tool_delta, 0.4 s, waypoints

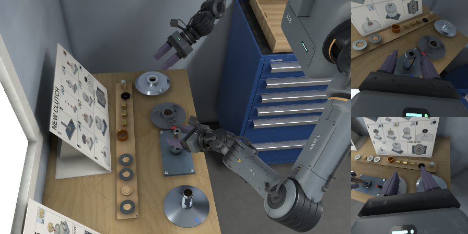R -29 872 1050, -74 57 -36, -44 0 90, 58. L 36 969 766, -66 54 52, 62 0 78, 62. Base. Camera 1073, 2 75 66, 100 -3 0

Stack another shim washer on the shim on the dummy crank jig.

R500500500500500500500 L574463468500500500500 B500500500
